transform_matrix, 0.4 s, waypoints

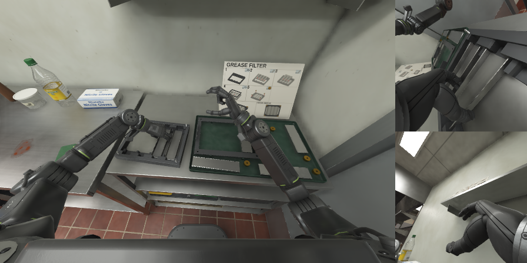R 520 -42 269, 31 94 -14, 42 0 91, 60, tips 13 3 105, 20 75 105, 6 76 105, -8 34 55, -18 33 50. L 539 183 21, 30 -5 -95, 17 99 0, 55, tips 12 -5 104, 20 -73 105, 5 -72 105, -8 -35 47, -18 -35 43. Base. Head 0 50. Camera 130 2 573, 64 0 -77, 0 -100 0
right matrix: -0.852 0.420 0.311 0.520 0.343 0.001 0.939 -0.042 0.394 0.908 -0.145 0.269; gripper: 0.060; thumb: 0.013 0.003 0.105; index: 0.020 0.075 0.105; middle: 0.006 0.076 0.105; ring: -0.008 0.034 0.055; little: -0.018 0.033 0.050
left matrix: -0.939 0.169 0.300 0.539 0.162 0.986 -0.051 0.183 -0.304 0.001 -0.953 0.021; gripper: 0.055; thumb: 0.012 -0.005 0.104; index: 0.020 -0.073 0.105; middle: 0.005 -0.072 0.105; ring: -0.008 -0.035 0.047; little: -0.018 -0.035 0.043
base: 0.000 0.000 0.000
head: 0.000 0.880

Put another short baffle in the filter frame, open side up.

right matrix: -0.852 0.420 0.311 0.520 0.343 0.000 0.939 -0.042 0.394 0.908 -0.144 0.269; middle: 0.005 0.075 0.105; little: -0.018 0.033 0.049
left matrix: -0.939 0.170 0.299 0.539 0.164 0.985 -0.048 0.182 -0.303 0.004 -0.953 0.034; gripper: 0.058; middle: 0.006 -0.078 0.106; ring: -0.008 -0.034 0.047
